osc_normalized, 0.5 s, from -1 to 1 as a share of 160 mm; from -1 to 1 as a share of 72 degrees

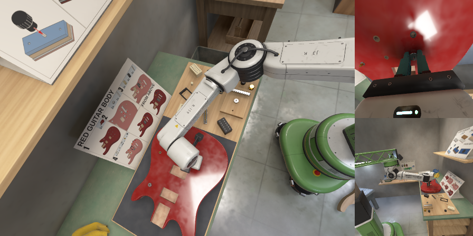R 873 64 923, 0 0 -100, -91 41 0, 20. Base. Camera 804 160 1678, 13 -37 -92, -98 8 -18

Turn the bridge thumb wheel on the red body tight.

[0.002, 0.000, -0.001, -0.001, 0.000, -0.107, 0.25, 0.000, 0.000, 0.000]
